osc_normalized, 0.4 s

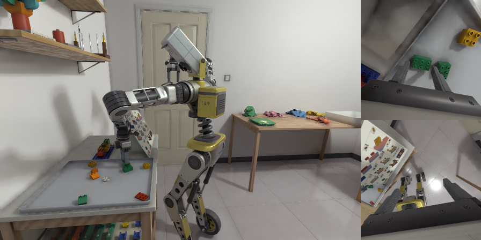R 345 -205 466, 0 0 -100, 0 -100 0, 110. L 291 351 41, 0 0 -100, -92 40 0, 56. Base. Camera -447 936 503, 52 -82 -25, -84 -54 1

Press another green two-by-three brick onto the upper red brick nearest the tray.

[0.000, 0.000, 0.000, 0.000, 0.000, 0.000, -1.00, 0.003, -0.001, -0.099, 0.000, 0.000, 0.000, -0.02, 0.000, 0.000, 0.000]
